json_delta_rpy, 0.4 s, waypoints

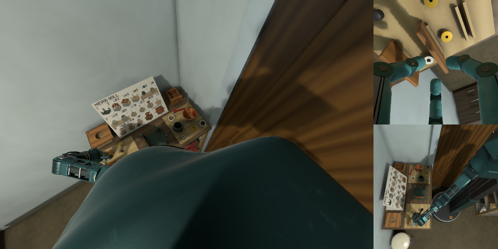R 464 323 917, -1 17 -99, -52 84 15, 36, tips 0 -26 152, 23 13 152, -23 13 153. Base. Camera 83 -34 1686, 38 -25 -89, -55 -84 0

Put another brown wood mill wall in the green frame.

{"arm": {"position": {"x": 2.3, "y": -2.0, "z": -49.7}, "grip": 0.25, "thumb": {"thumb_x": 0.0, "thumb_y": -0.4, "thumb_z": 0.0}, "index": {"index_x": 0.0, "index_y": 0.3, "index_z": 0.0}, "middle": {"middle_x": 0.0, "middle_y": 0.2, "middle_z": -0.1}}}
